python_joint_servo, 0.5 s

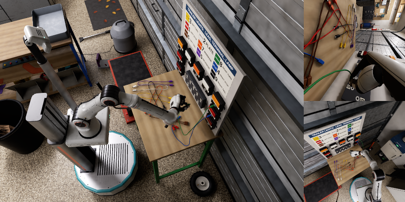R joints 6 37 95 -82 -65 4, 775 132 143, 78 27 -57, -36 93 -5, 0, tips 21 51 176, 23 79 178, 9 64 89, -15 62 79, -32 60 72. Torso joints 578. Base. Camera 557 -707 1564, -2 53 -85, 100 -5 -5
arm.servo_j([0.097, 0.650, 1.658, -1.434, -1.130, 0.078])
arm.gripper.move(0.000)
arm.move_thumb(0.021, 0.051, 0.176)
arm.move_index(0.023, 0.079, 0.178)
arm.move_middle(0.009, 0.064, 0.089)
arm.move_ring(-0.015, 0.062, 0.079)
arm.move_little(-0.032, 0.060, 0.072)
torso.move(0.578)
base.move(0.000, 0.000, 0.000)

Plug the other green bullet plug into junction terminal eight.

arm.servo_j([0.058, 0.721, 1.551, -1.378, -1.080, 0.118])
arm.move_thumb(0.026, 0.077, 0.166)
arm.move_index(0.028, 0.051, 0.167)
arm.move_ring(-0.015, 0.061, 0.079)
arm.move_little(-0.031, 0.060, 0.072)
